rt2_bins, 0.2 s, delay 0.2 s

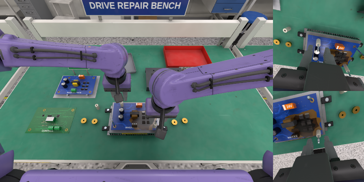R 294 -76 130, 0 0 -100, -1 -100 0, 32. L 395 67 130, 0 0 -100, 0 -100 0, 32. Base. Head 0 56. Camera 121 0 573, 57 0 -82, 0 -100 0

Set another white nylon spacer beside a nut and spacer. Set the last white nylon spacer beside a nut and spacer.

0 128 128 121 128 128 128 168 128 128 121 128 128 128 169 128 128 128 128 128
